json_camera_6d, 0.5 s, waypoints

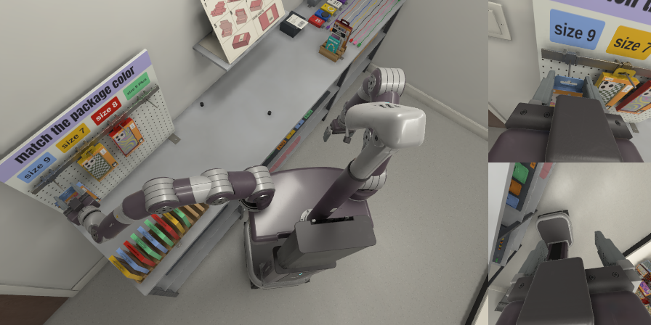R 420 -115 1405, -2 42 91, 99 -9 6, 94. L -614 107 1072, -77 -50 40, 63 -70 34, 55. Base. Camera 1435, 2 -42 -91
{"right": {"position": [0.420, -0.115, 1.405], "rotation": [-0.109, -0.904, 0.412, 0.994, -0.091, 0.065], "gripper": 0.094}, "left": {"position": [-0.614, 0.107, 1.072], "rotation": [-0.114, -0.512, -0.851, 0.632, -0.699, 0.336], "gripper": 0.055}, "base": [0.000, 0.000, 0.000]}

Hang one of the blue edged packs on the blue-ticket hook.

{"right": {"position": [0.420, -0.115, 1.405], "rotation": [-0.109, -0.904, 0.413, 0.994, -0.091, 0.065], "gripper": 0.094}, "left": {"position": [-0.637, 0.089, 1.079], "rotation": [-0.123, -0.514, -0.849, 0.632, -0.700, 0.332], "gripper": 0.052}, "base": [0.000, 0.000, 0.000]}
